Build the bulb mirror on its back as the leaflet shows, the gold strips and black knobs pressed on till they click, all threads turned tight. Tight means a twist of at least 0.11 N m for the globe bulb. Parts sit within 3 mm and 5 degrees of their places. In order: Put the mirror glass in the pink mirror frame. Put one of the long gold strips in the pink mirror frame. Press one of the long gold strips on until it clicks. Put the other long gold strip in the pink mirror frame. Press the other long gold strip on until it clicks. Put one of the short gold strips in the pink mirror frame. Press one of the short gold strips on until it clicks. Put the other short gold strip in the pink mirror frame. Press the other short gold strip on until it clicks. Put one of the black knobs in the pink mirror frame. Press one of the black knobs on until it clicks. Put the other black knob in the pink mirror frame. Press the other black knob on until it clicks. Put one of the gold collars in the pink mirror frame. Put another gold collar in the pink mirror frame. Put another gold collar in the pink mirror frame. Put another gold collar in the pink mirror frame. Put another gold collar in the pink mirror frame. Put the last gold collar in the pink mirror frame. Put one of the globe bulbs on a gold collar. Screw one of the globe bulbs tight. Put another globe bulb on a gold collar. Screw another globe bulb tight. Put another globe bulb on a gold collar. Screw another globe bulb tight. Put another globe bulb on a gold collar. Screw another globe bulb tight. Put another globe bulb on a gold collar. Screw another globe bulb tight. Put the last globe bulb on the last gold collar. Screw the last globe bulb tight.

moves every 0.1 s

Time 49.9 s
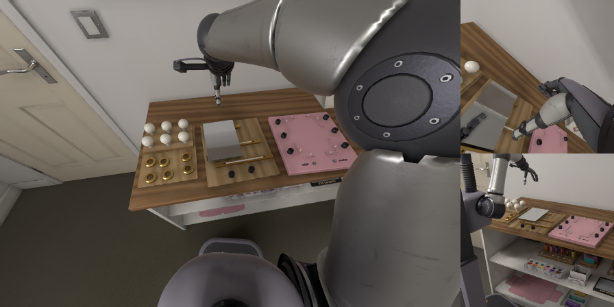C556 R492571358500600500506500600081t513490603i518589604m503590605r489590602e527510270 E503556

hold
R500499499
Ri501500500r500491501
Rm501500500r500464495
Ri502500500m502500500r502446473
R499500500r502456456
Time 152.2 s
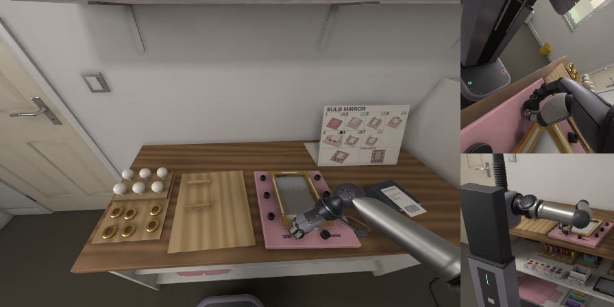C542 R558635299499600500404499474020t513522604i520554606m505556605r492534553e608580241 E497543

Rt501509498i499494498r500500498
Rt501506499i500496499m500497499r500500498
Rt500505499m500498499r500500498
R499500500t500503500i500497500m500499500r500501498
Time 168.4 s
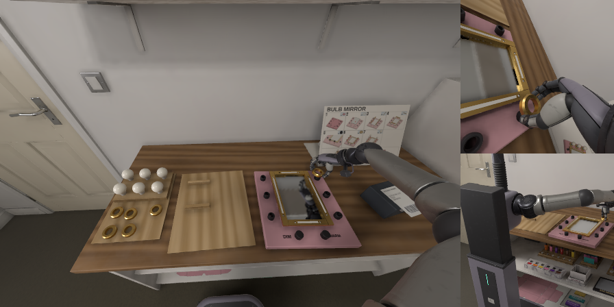C542 R598628361500600498447501585042t513511605i520565606m505566605r492534554e598565272 E497543

R510515503
R502512501
R500507500
hold
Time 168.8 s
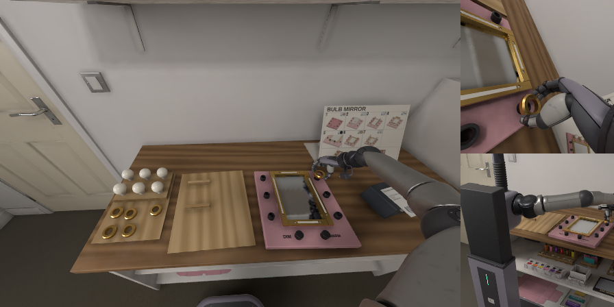C542 R600632362501600499449502586042t513511605i520565606m505566605r492534554e597567274 E497543

R499501499
hold
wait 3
R498498499
hold
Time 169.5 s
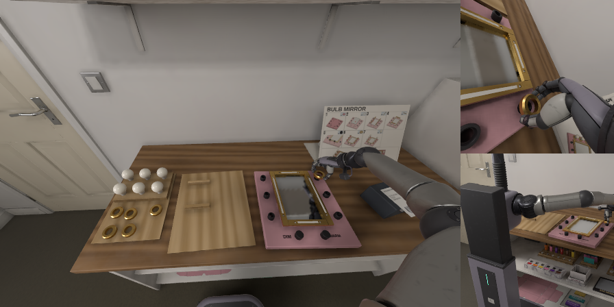C542 R600633362501600499449502586042t513511605i520565606m505566605r492534554e597567274 E497543

hold
hold
R499500499501500501500
R499502498
R500504498
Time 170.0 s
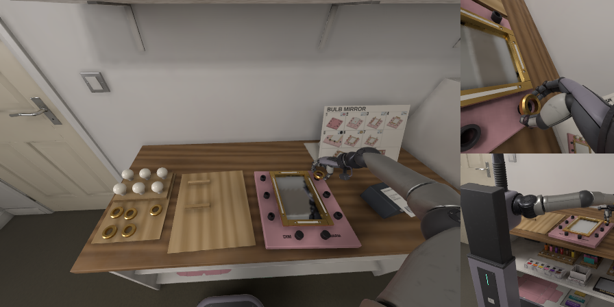C542 R600633361501600499449501586042t513511605i520565606m505566605r492534554e597568274 E497543

R499506499500500501500
R499509500
R499511500
R499510499
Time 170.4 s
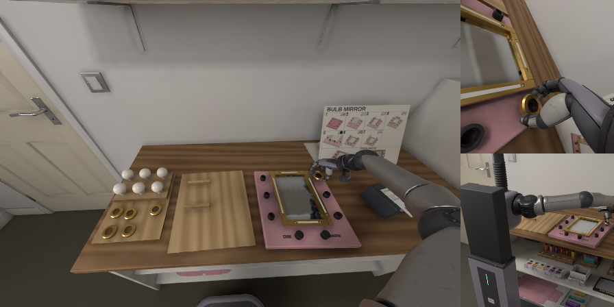C542 R600636361500600499449501586042t513511605i520565606m505566605r492534554e597569275 E497543

R499507499t500502500
R499505499t500501500i500499500m500499500
Rt500499500i500501500m500501500
Rt500498500i500503500m500503500
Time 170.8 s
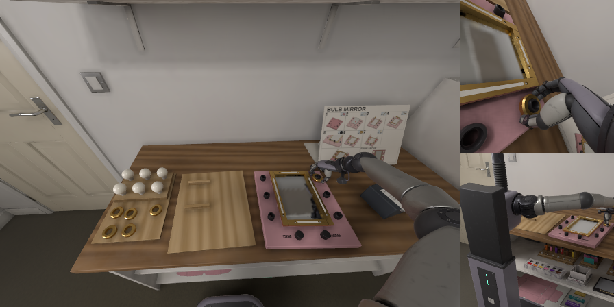C542 R600638361500600499449500586042t513511605i520565606m505566605r492534554e597570275 E497543

R499500499t500496500i500504500m500504500
Rt500495500i500506500m500505500
Rt500497500i500505500m500504500r500500501
hold
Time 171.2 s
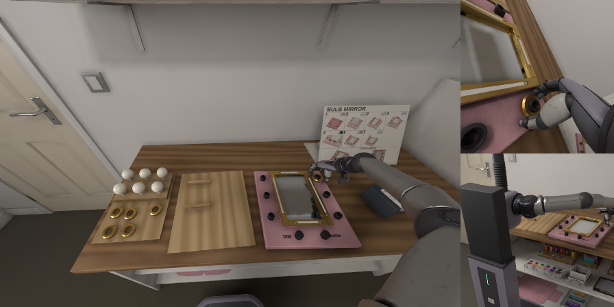C542 R600638361500600499449500586052t513506605i520571606m505571605r492534554e597570275 E497543

Rr500500501
R497492499t500498500i500503500m500504500r500500501
R493479498500499500500m500504500
R480472496500497500500e506489488
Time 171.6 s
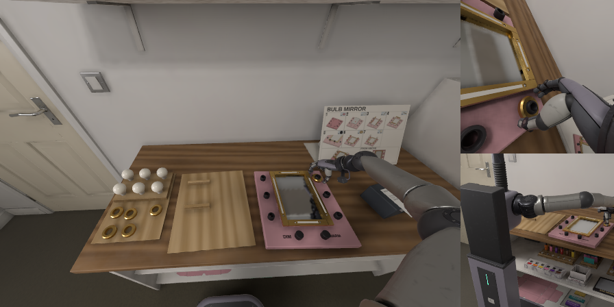C542 R599635361499600499449500586057t513505605i520574606m505575605r492534555e597569274 E497543

R460475491500493500500m500501500
R442484488500490500500
R432492485501488500500
R428497484500487500500
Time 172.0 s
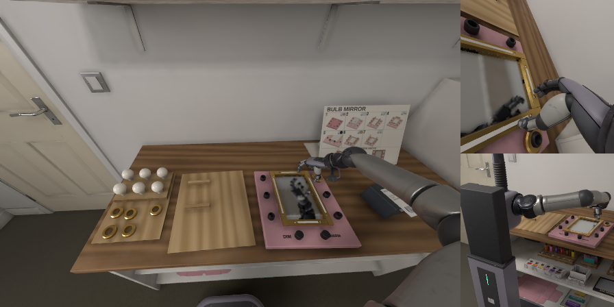C542 R581630358500600499440500580058t513505605i520575606m505575605r492534555e599565270 E497543

R426498484500486500500
R426499484500486500500
R426499484500486500500e492491510
R426499483500486500500
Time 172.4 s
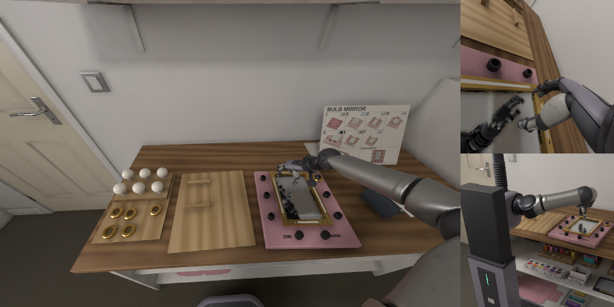C542 R558630353500600499428501569058t513505605i520575606m505575605r492534555e598561272 E497543

R426499483500487501500
R426499484500487501500
R426499484500487501500
R426499484500486500500
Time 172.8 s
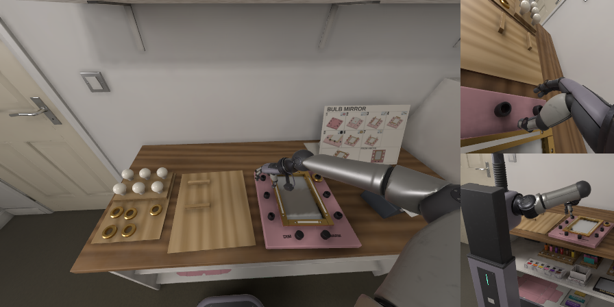C542 R534630348500600499419500558058t513505605i520575606m505575605r492534555e592557279 E497543

R426499483500486500500
R426500483500486500500e467489528
R427500483500487501500e464492528
R427500483500487501500e460494528
